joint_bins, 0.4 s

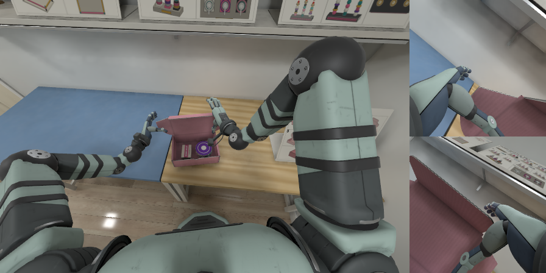R joints 131 1 4 125 -40 67 -33, 544 -72 221, 60 32 -73, 76 7 65, 81, tips 13 -31 88, 18 110 89, 3 111 91, -11 111 88. L joints 89 44 32 97 -60 24 -6, 588 154 169, 45 -89 -2, -89 -45 3, 81, tips 13 31 89, 18 -110 89, 3 -110 90, -11 -111 87. Torso joints 772. Base. Head -6 55. Camera 125 -4 674, 57 -6 -82, -10 -99 0

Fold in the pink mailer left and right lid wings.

105 144 96 107 52 99 122 255 128 128 128 128 128 128 128 128 128 128 128 128 127 127 128 128 125 129 125 255 128 128 128 128 128 128 128 128 128 128 128 128 128 128 128 128 128 128
